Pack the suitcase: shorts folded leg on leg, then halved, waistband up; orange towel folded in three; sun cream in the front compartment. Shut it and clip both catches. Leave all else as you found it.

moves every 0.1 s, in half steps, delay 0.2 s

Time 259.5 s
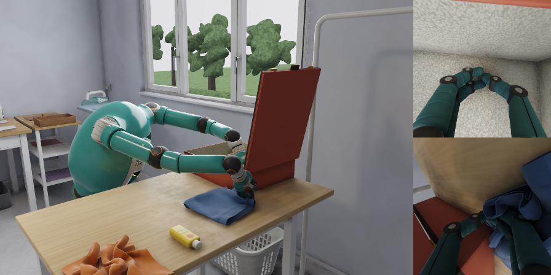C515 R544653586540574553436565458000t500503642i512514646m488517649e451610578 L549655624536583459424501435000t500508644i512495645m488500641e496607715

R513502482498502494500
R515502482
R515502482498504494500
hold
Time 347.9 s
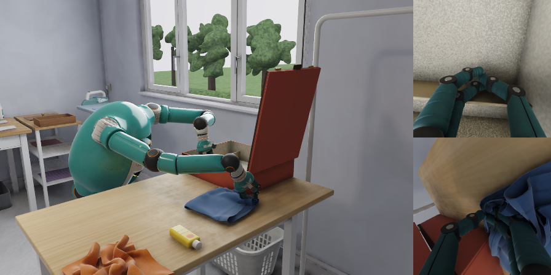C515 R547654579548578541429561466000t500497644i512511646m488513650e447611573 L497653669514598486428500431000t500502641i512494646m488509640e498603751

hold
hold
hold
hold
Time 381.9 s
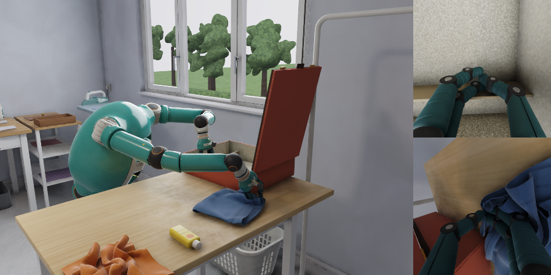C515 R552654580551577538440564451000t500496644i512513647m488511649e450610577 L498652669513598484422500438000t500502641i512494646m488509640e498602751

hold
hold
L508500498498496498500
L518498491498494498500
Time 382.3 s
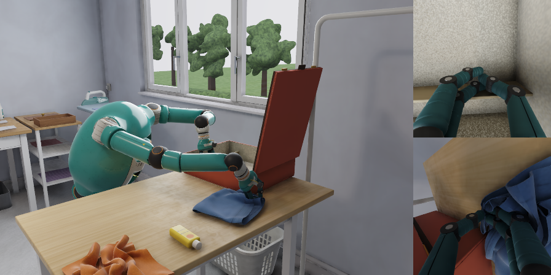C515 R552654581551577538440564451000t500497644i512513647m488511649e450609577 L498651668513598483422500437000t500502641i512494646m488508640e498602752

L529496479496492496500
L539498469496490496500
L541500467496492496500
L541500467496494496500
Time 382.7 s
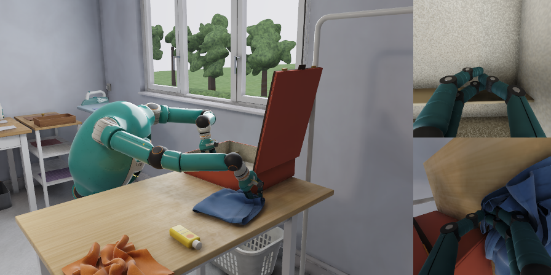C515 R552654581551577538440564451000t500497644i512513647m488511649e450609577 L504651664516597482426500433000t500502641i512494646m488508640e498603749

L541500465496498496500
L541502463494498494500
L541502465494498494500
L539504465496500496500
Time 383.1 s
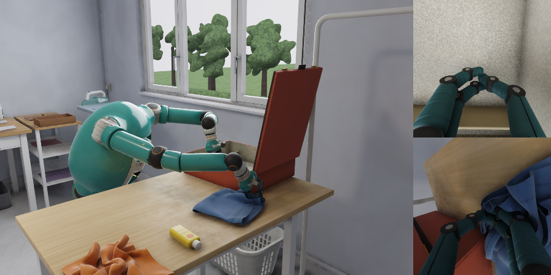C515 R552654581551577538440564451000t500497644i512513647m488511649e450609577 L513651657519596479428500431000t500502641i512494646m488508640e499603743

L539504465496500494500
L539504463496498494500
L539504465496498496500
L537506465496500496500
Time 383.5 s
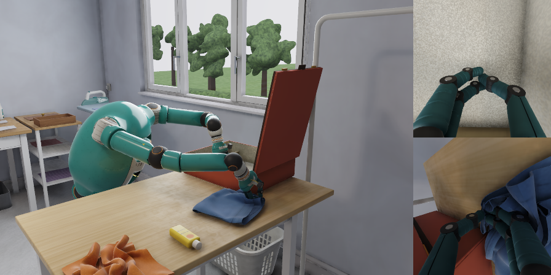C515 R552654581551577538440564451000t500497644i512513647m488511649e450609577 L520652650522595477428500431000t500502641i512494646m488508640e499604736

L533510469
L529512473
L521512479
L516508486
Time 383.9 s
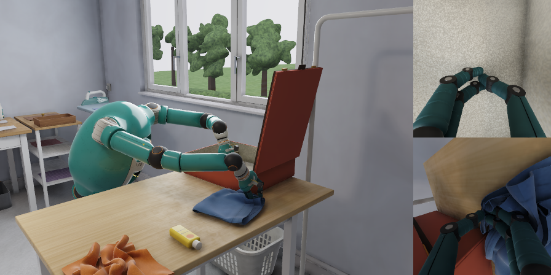C515 R552654581551577538440564451000t500497644i512513647m488511649e450609577 L528653643524594475428500430000t500502641i512494646m488508640e499604730

hold
hold
L500502498
hold
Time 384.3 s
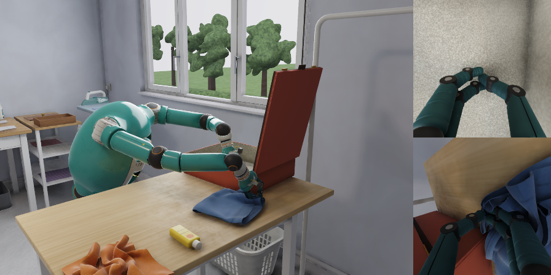C515 R552654581551577538440564451000t500497644i512513647m488511649e450609577 L531654640524594475428500430000t500502641i512494646m488508640e499605728

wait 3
L502502498
hold
hold
L500500498
hold
L502504498
L502510498
L502514500
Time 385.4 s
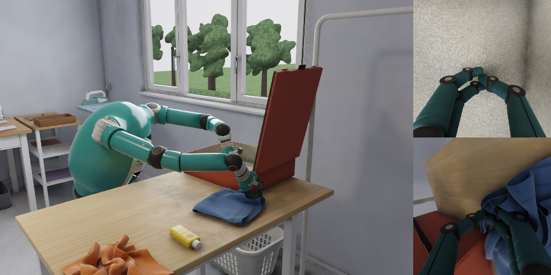C515 R552654581551577538440564451000t500497644i512513647m488511649e450609577 L531655640524594475428500430000t500502641i512494646m488508640e498605727

L502514500
L500516500
L500520500
L500526502
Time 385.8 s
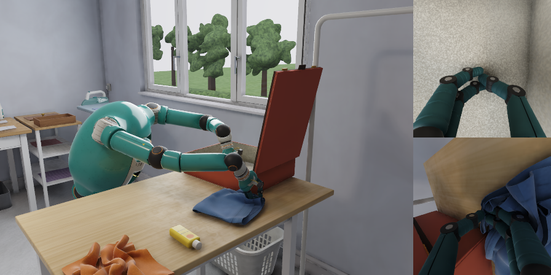C515 R552654581551577538440564451000t500497644i512513647m488511649e450609577 L531656640525593474428500430000t500502641i512494646m488508639e498606727

L498532502t500501501i500504498m500489506
L498536502t500491496i500512495m500497503
L498540502t500482490i500519490m500504499
L500540504t500482490m500505499
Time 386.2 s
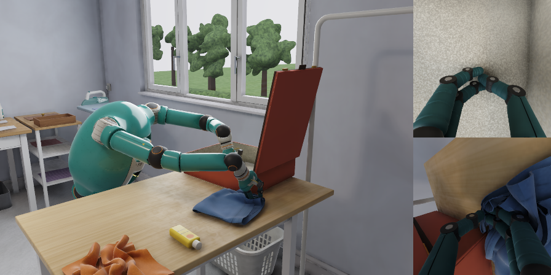C515 R552653580552577538441564451000t500497644i512513647m488511649e450609577 L531657639525593473428499431000t500500640i512495645m488508638e498606727

L502542506
L502544508m500505500
Lt500484491
hold
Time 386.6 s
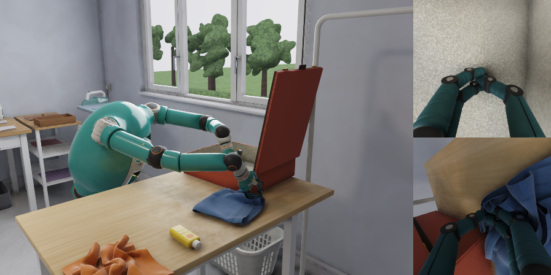C515 R552653580552577538441564451000t500497644i512513647m488511649e450609577 L530657639525593473428499431000t500497639i512498644m488509637e498606727

L504546508
hold
Lt500484491m500506500
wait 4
R504504492500504500500
R502504490500510500500
R500504488500514502500
R496504488500518502500
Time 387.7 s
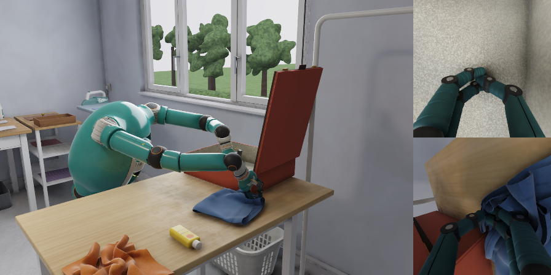C515 R552653580553577537440564452000t500497644i512513647m488511649e449610576 L530657639525593473428499431000t500497639i512498644m488509638e498606727

R494504488500520500500
R492504488500520500500
R492502490500520500500
R492502490500522502500
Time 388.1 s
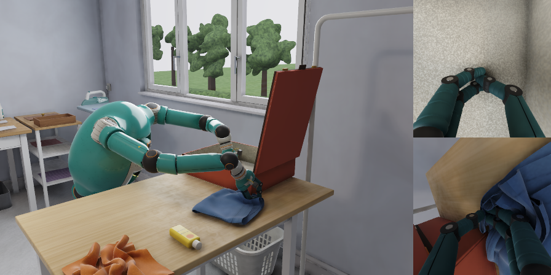C515 R550653580557577529434564461000t500497644i512513647m488511649e443613570 L530657639525593473428499431000t500497639i512498644m488509638e498606727

R492504490498522504500
R492504490498522504500
R492502490498522506500
R492502492498522506500
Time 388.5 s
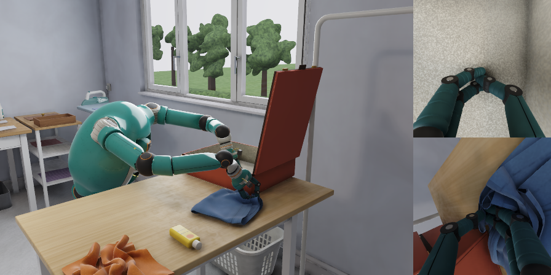C515 R548653579559578520428563470000t500497644i512513647m488511649e439613566 L530657639525593473428499431000t500497639i512498644m488509638e498606727

R492502492498524506500
R492502490498524506500
R492502492498522506500
R492502492500522506500
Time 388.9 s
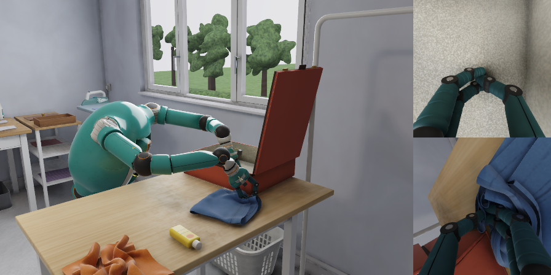C515 R546653579559580510422560481000t500497644i512513647m488511649e438612564 L530657639525593473428499431000t500497639i512498644m488509638e498606727

R492502492500524506500
R490502492498524506500
R490502494498522506500
R490502494500522506500
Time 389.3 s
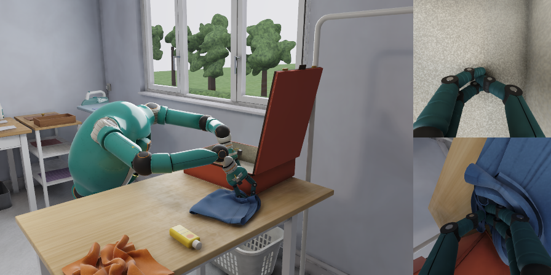C515 R543653579557582501418557494000t500497644i512513647m488511649e438611564 L530657639525593473428499431000t500497639i512498644m488509638e498606727

R492502494500524506500
R492504494498524508500
R490502494498524508500
R490502496500524506500
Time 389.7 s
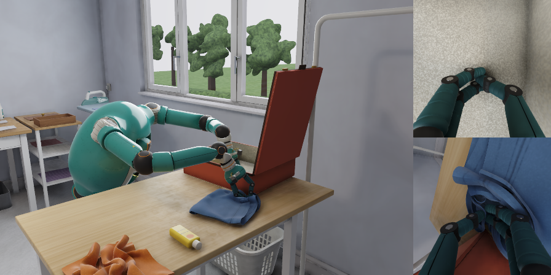C515 R541653580553584492416554507000t500497644i512513647m488511649e439611565 L530657639525593473428499431000t500497639i512498644m488509638e498606727

R490502496500524506500
R490502496500524506500
R490504496500524506500 L504546510
R492504496500522506500t500524485
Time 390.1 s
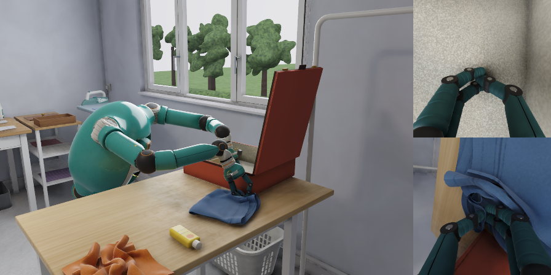C515 R539653581548586483417550523000t500497644i512513647m488511650e441610567 L530657639525593473428499431000t500497639i512498644m488509637e498606727

R492502496502522506500
R490500496502524506500
R490500498500524508500
R490502498500524508500
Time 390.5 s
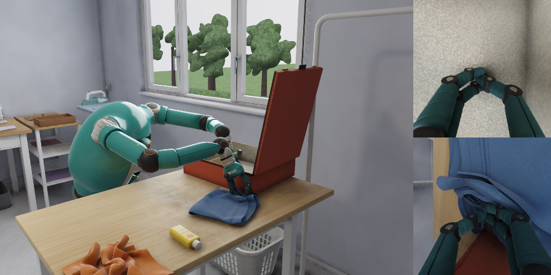C515 R537653582543588479419548535000t500497644i512513647m488511650e444610569 L530657639525593473428499431000t500497639i512498644m488509638e498606727

R490502498502524506500
R490502498502524506500
R490502500502524506500
R490502500502522506500
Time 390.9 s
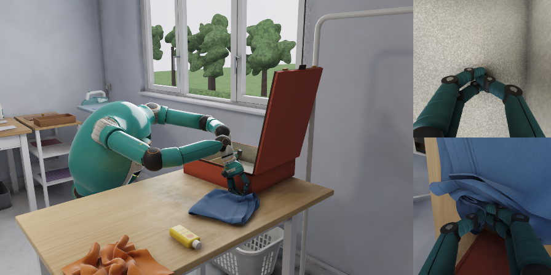C515 R535653584534590473425543551000t500497644i512513647m488511650e447610573 L530657639525593473428499431000t500497639i512498644m488510638e498606727

R490502498502520506500
R490500498500520506500
R490500500500518506500
R490502498502516504500
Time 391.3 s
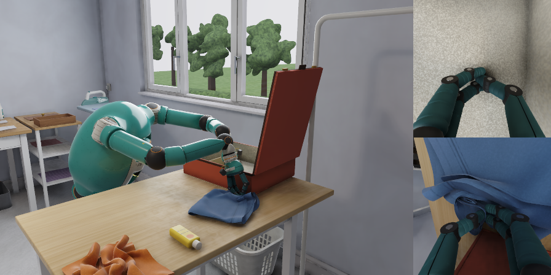C515 R534653585529591471432541560000t500497644i512513647m488511650e449609576 L530657639525593473428499431000t500497639i512498644m488510638e498606727

hold
R492502494
hold
hold
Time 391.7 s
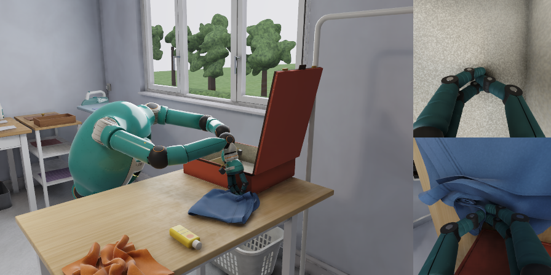C515 R534653586526592470436539566000t500497644i512513647m488511650e450609577 L530657639525593473428499431000t500497639i512498644m488510638e498606727

R492502492496502506500
R494500492494502508500
R494500492494502510500
R494502492494502508500
R494502492494502508500
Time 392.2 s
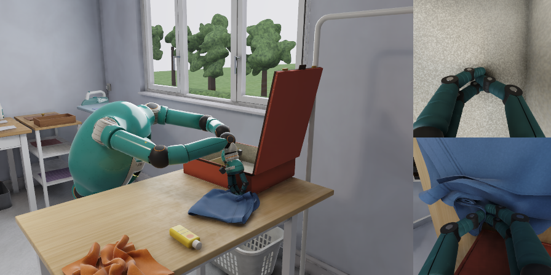C515 R534653586523592468435539566000t500497644i512513647m488511650e452608579 L530657639525593473428499431000t500497639i512498644m488510638e498606727

R494500492494500508500
R494500492494502510500
R496502490494502510500
R496502490492502508500
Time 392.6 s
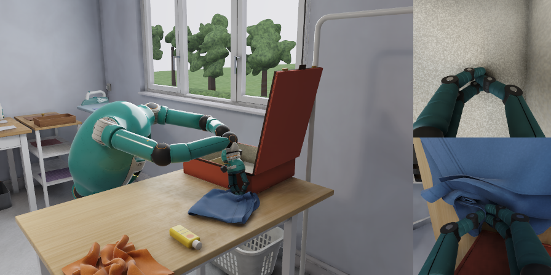C515 R534653586520592465434539564000t500497644i512513647m488511650e454607582 L530657639525593473428499431000t500497639i512498644m488510637e498606727

R494502492492502508500
R496502492494502508500
R496502490494502508500
hold
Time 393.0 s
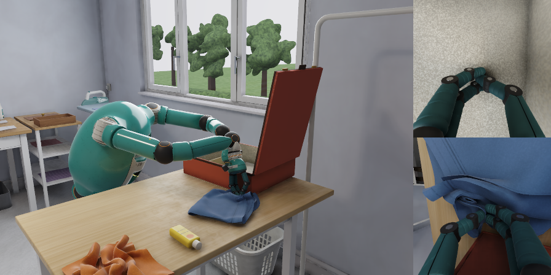C515 R534653586515591461432538563000t500497644i512513647m488511649e456606585 L530657639525593473428499431000t500497639i512498644m488510637e498606727

hold
R494502490
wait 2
R494502490498502504500
R496502490496502506500
R496502490496502506500
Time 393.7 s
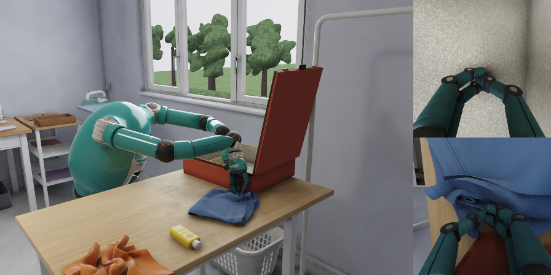C515 R534653586514591460431538562000t500497644i512513647m488511649e456606586 L530657639525593473428499431000t500497639i512498644m488510637e498606727

R494502490496502506500
R494502490
hold
R494502490498502502500
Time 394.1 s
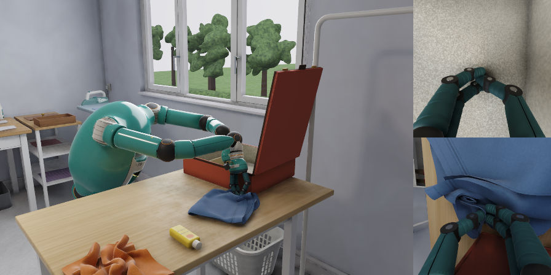C515 R535653586511590459430537561000t500497644i512513647m488511649e457605588 L530657639525593473428499431000t500497639i512498644m488510638e498606727

hold
hold
R494502490498502504500
R496502490496502506500
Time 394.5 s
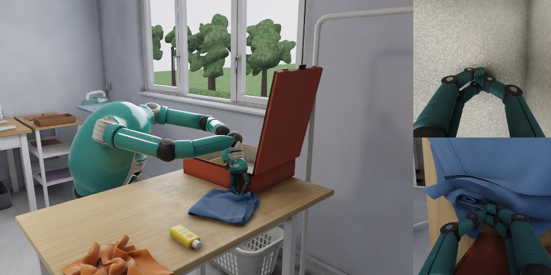C515 R535653586512590458430537561000t500497644i512513647m488511649e457605588 L530657639525593473428499431000t500497639i512498644m488510638e498606727

hold
R494502490496502504500
R494502490
hold
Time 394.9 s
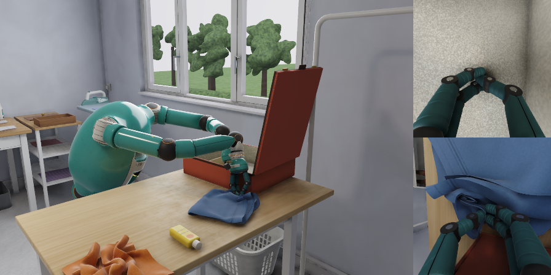C515 R535653586510590457430537561000t500497644i512513647m488511649e458605589 L530657639525593473428499431000t500497639i512498644m488510637e498606727

hold
R494502490498502504500
R494502490496502506500
hold
R496502490496504506500
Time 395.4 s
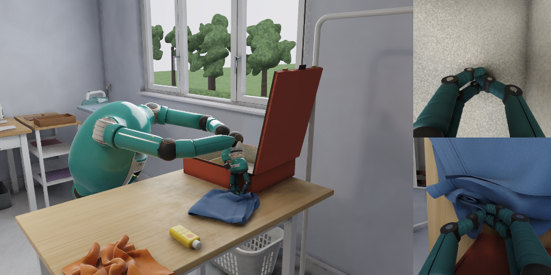C515 R535653586509590456429537560000t500497644i512513647m488511649e458605590 L530657639525593473428499431000t500497639i512498644m488510638e498606727

hold
hold
Lm500505499
hold
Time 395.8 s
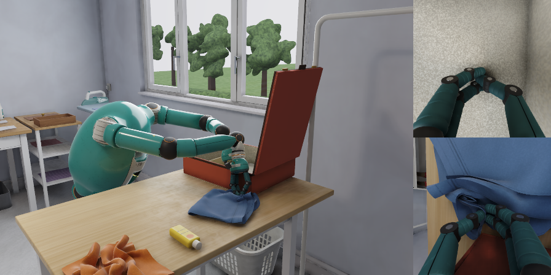C515 R535653586508589456429536560000t500497644i512513647m488511649e459604591 L530657639525593473428499431000t500497639i512498644m488510637e498606727

hold
R494502490496502504500
hold
R494502492496502506500
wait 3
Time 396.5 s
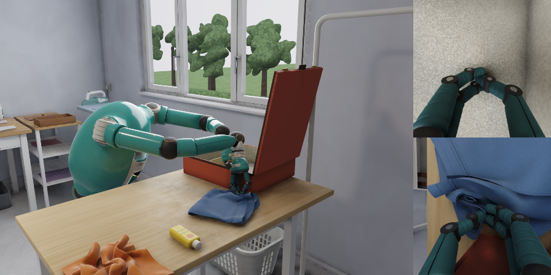C515 R535653586507589455428536559000t500497644i512513647m488511649e460604592 L530657639525593473428499431000t500497639i512498644m488510637e498606727

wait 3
R496502490496502504500
R496502490494502506500
hold
R494504492494504506500
hold
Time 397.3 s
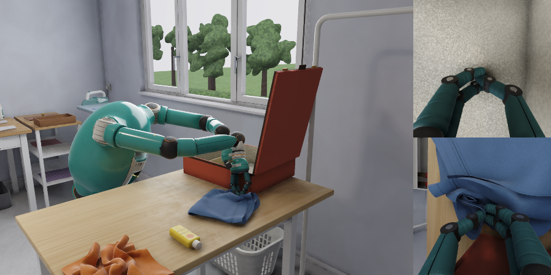C515 R535653586506588454427536559000t500497644i512513647m488511649e460604593 L530657639525593473428499431000t500497639i512498644m488510637e498606727

R496504492496504506500
hold
hold
R492504490
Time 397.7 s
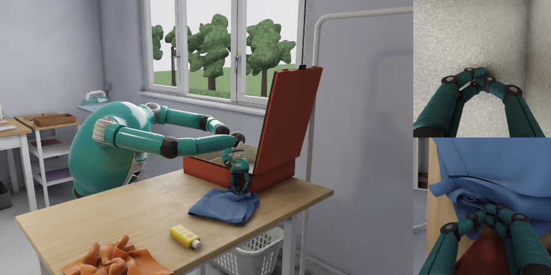C515 R535653586506588454427536558000t500497644i512513647m488511649e460604593 L530657639525593473428499431000t500497639i512498644m488510637e498606727

R492504490494506506500
R490502488494508508500
R488502488
R488502486494506508500
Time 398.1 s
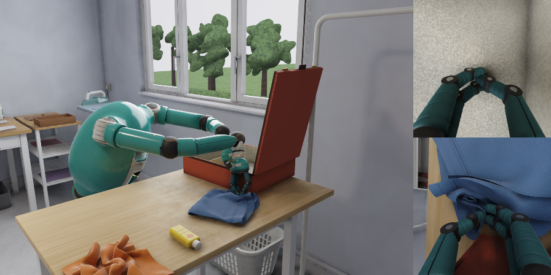C515 R535652586506588453427536559000t500497644i512513647m488511649e460604593 L530657639525593473428499431000t500497639i512498644m488510637e498606727

R488502486
hold
R488502486494508508500
hold
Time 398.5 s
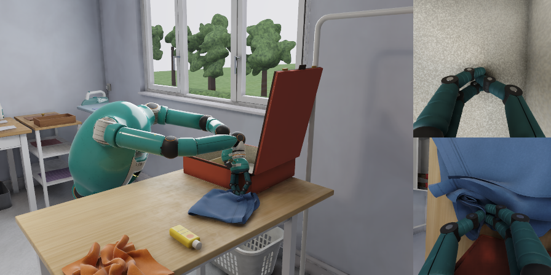C515 R534652586505588453427536558000t500497644i512513647m488511649e460604593 L530657639525593473428499431000t500497639i512498644m488510637e498606727

hold
R486502486
R486502484492508508500
R484502485
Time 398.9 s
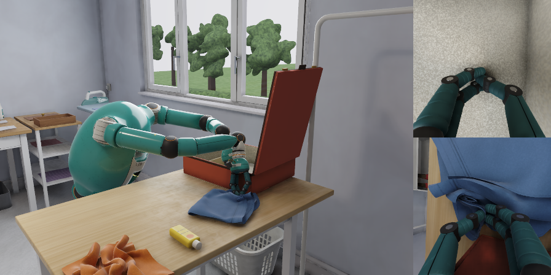C515 R534652586505588453427536559000t500497644i512513647m488510649e460604593 L530657639525593473428499431000t500496639i512498644m488510637e498606727

R484502485492508510500
R484502485
R481500483
R481500483492510510500
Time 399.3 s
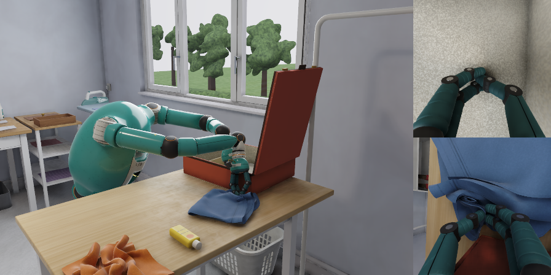C515 R534652586504588452427535559000t500497644i512513647m488510649e460603594 L530657639525593473428499431000t500496639i512498644m488510637e498606727

hold
R484500485492508508500
hold
R484502485 Lt500484491
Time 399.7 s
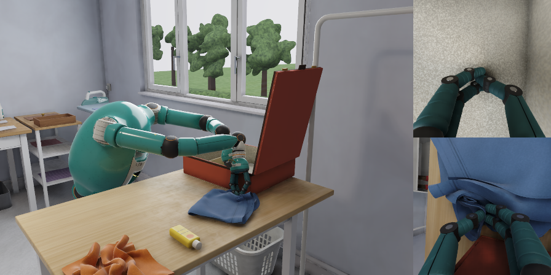C515 R534652586504588452427535559000t500497644i512513647m488510649e460603593 L530657639525593473428499431000t500496639i512498644m488510637e498606727

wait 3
R483500483492510510500
R481500483490510512500
hold
R481500483
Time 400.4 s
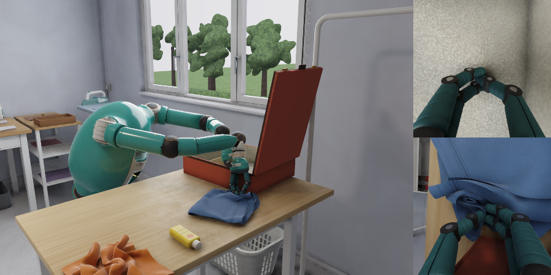C515 R534652586503587451427535559000t500497644i512514647m488510649e460603594 L530657639525593473428499431000t500496639i512498644m488510637e498606727

R479500483490512512500
hold
hold
Ri500479489
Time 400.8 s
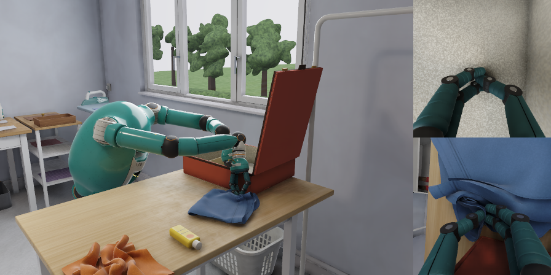C515 R533652586502587451428535559000t500497644i512514647m488510649e461603594 L530657639525593473428499431000t500496639i512498644m488510637e498606727

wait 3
R481498483
R481498483488512512500
R481498481
R481498483
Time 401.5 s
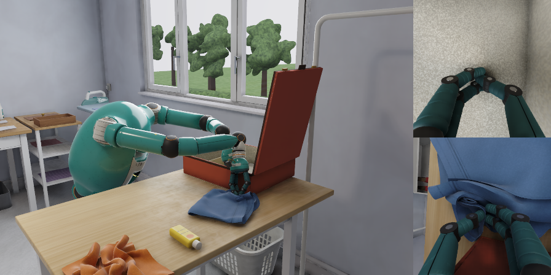C515 R533652586501587451428534560000t500497644i512514647m488510649e461603595 L530657639525593473428499431000t500496639i512498644m488510637e498606727

R479498481488512512500
hold
hold
L506546510
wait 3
R481498483488512512500
R479498481
R479498481486514514500
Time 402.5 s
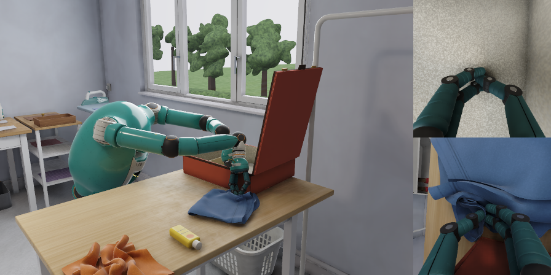C515 R533652586501587451428535560000t500497644i512514647m488510649e461603595 L530657639525593473428499431000t500496639i512498644m488510637e498606727

hold
R479498481
R479496481486516514500
hold
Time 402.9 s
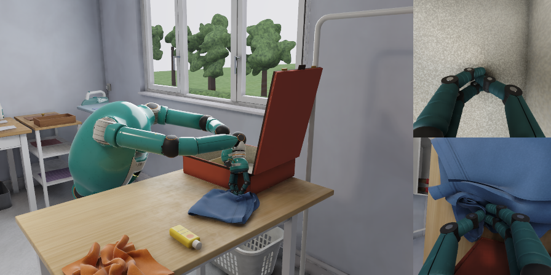C515 R533652585501587450427535559000t500497644i512514647m488510649e461603595 L530657639524593473428499431000t500496639i512498644m488510637e498606727

hold
Ri500489495m500473485
hold
hold
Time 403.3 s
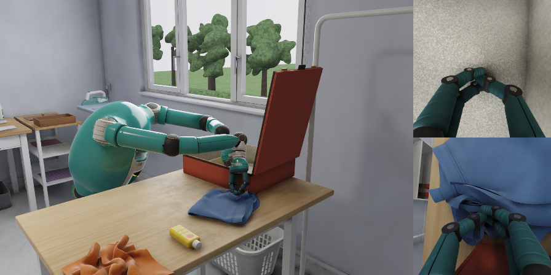C515 R531652584495585448429534561000t500501642i512504643m488510649e462602597 L530657639525593473428499431000t500496639i512498644m488510637e498606727

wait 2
R490500486
R488500486492508508500
R486498486
R486498484492508508500
hold
R486498484492510508500
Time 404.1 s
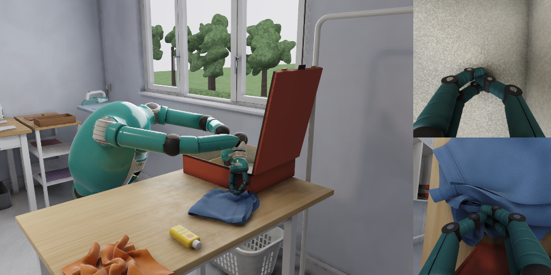C515 R531652584495585447429534561000t500501642i512504643m488510649e462602598 L530657639525593473428499431000t500496639i512498644m488510637e498606727

hold
R486498484
R490500486492506506500
Ri500489494
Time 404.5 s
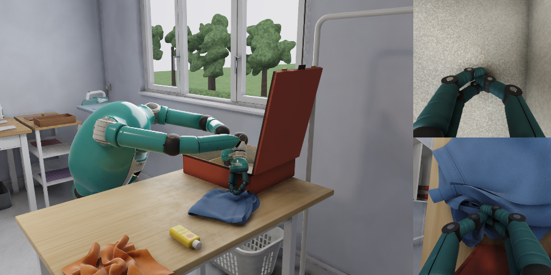C515 R530651584493584447429533562000t500501642i512504643m488507648e462602599 L530657639525593473428499431000t500496639i512498644m488510637e498606727

hold
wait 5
R490498486
R488498486494506506500
hold
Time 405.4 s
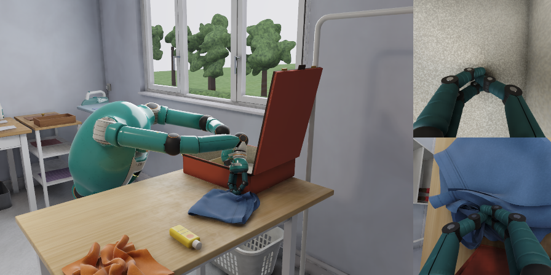C515 R530651584492584446429534562000t500501642i512504643m488507648e462602599 L530657639525593473428499431000t500496639i512498644m488510637e498606727

R488498484
R488498484494506506500
R486498484
R488498484494506506500
